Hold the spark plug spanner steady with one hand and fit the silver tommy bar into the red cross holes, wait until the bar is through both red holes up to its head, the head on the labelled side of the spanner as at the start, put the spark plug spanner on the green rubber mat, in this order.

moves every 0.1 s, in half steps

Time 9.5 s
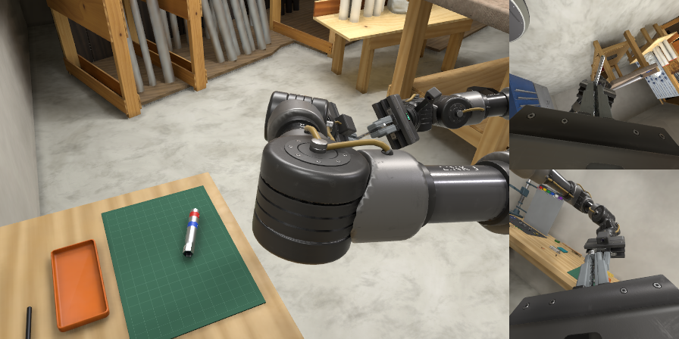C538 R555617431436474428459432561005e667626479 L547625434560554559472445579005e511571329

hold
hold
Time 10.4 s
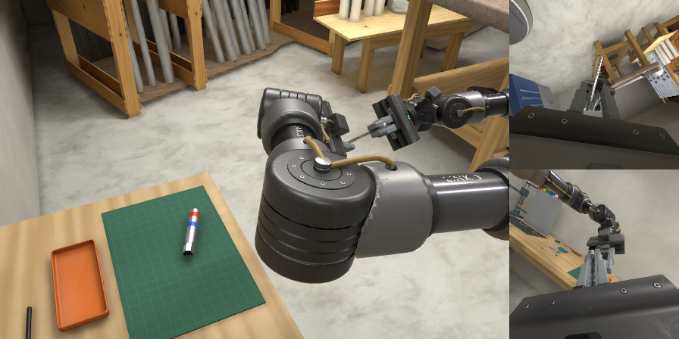C538 R555617431436474428458434562005e667626480 L542623430560555557477444579026e511573326

R489504518463494467500 L419520462503540534526
R487504524457494463500 L417530468503544538500
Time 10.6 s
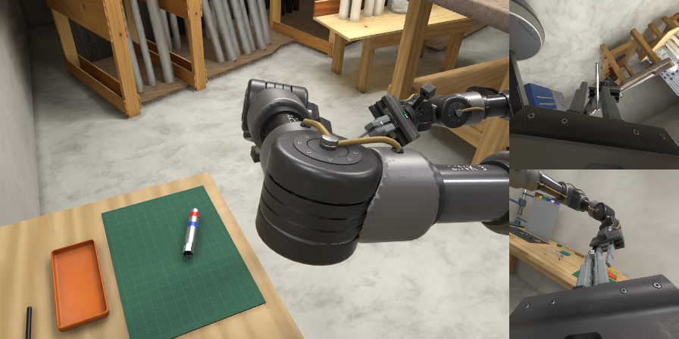C538 R553617432434473430450447568005e667628478 L534625426561561550493441580026e512565328

R487504524457492461500 L417530468503546540500
R487504522459492461500 L417530466503544540500
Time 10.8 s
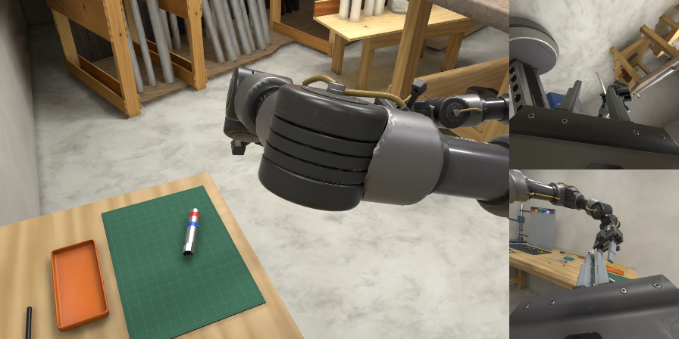C538 R552618435432472432442465573005e667630477 L525628423559569542514440579052e513556335

R487504520457492461500 L415530466503544540500
R487504520457494463500 L415532468503544540500
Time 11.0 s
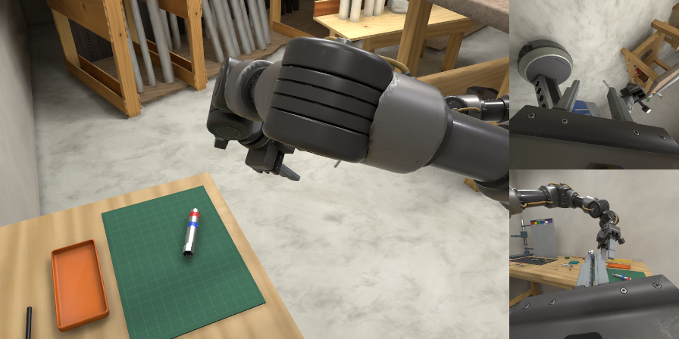C538 R551618437430471434436484575005e667631476 L517631420555576534533442575052e515549342

R485504520457494463500 L415530470505544540500
R485504522459494461500 L415530468505544538500
